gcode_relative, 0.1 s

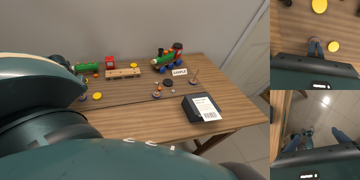R 402 -289 211, 1 -1 -100, 1 -100 1, 110. L 216 520 49, 15 14 -98, 71 -71 1, 5. Base. Head 40 49. Camera 89 50 527, 51 42 -75, 64 -77 0

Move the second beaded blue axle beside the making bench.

T2 G91 G1 X-0.1 Y0.2 Z4.2 A0.0 B0.0 C0.0 S0.1
